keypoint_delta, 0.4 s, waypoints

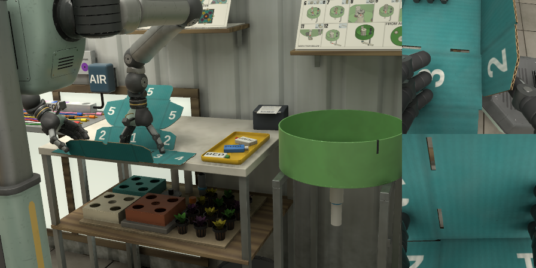R -234 534 1725, 0 100 0, -93 0 36, 126, tips 0 -75 145, 23 74 146, 0 74 146, -23 74 147. L -476 514 1752, 69 65 -32, -42 0 -91, 80, tips 0 50 145, 23 -48 146, 0 -48 146, -23 -48 146. Base. Camera 1371, -2 28 96, 100 6 0

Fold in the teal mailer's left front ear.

R499509497501498497501501497t500501501i500496502m500500500r500501500 L546488531482518503485519512t500500499i500499500m500500500r500500500 B500500500
